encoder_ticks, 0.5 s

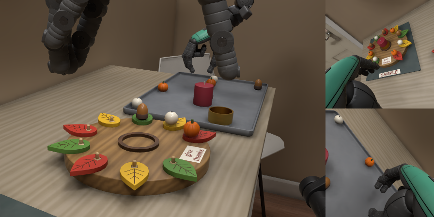R joints 54 120 -74 120 107 -23 -12, 359 -486 67, 1 1 -100, 99 11 1, 38, tips 14 20 124, 23 74 125, 7 73 125, -10 40 66, -21 39 59. L joints 58 78 -29 132 71 -87 47, 440 269 232, 0 0 -100, -100 0 0, 96, tips 15 12 123, 21 -106 124, 4 -106 125, -13 -107 122, -28 -104 102. Torso joints 234. Base. Camera 416 530 282, 4 -95 -32, -100 -7 6
2660,3411,1211,3408,3260,1785,1909,38,14,20,124,23,74,125,7,73,125,-10,40,66,-21,39,59,2705,2933,1722,3548,2855,1061,2581,96,15,12,123,21,-106,124,4,-106,125,-13,-107,122,-28,-104,102,234,0,0,2048

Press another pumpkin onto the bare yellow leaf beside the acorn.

2758,3444,1094,3364,3389,1756,1707,38,15,21,124,23,74,125,7,73,125,-10,40,65,-21,39,59,2705,2932,1722,3548,2854,1060,2581,96,15,12,123,21,-106,124,4,-106,125,-13,-107,122,-28,-104,102,234,0,0,2048
